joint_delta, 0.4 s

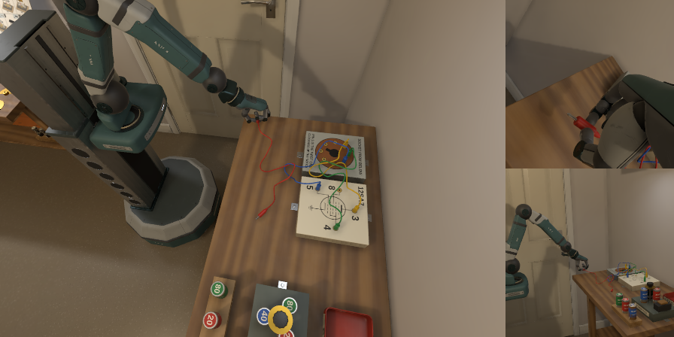R joints -5 14 127 -2 -9, 555 56 846, 9 -9 -99, 97 22 7, 0, tips 18 34 106, 19 54 108, 6 44 66. Torso joints 491. Base. Camera 675 -560 1556, -13 50 -85, 98 17 -5

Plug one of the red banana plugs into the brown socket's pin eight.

R522505398524340500t502517490i505479484m500501497 B500500500
